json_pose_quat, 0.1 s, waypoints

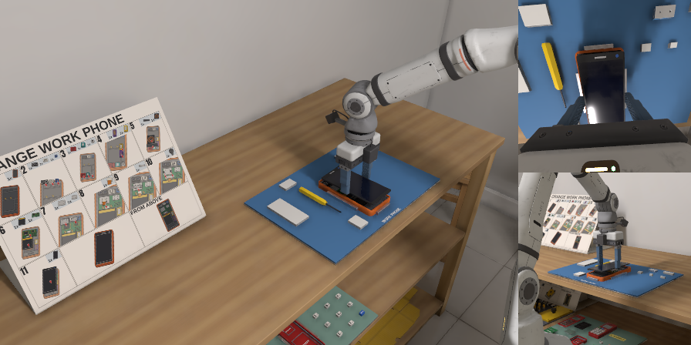R 566 -39 50, -5 -3 -100, -30 -95 4, 75. Camera 306 948 775, 39 -72 -58, -88 -47 0
{"arm": {"position": [0.566, -0.039, 0.050], "rotation": [0.019, 0.988, -0.152, -0.020], "gripper": 0.075}}

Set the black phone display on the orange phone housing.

{"arm": {"position": [0.566, -0.039, 0.043], "rotation": [0.019, 0.988, -0.152, -0.019], "gripper": 0.072}}
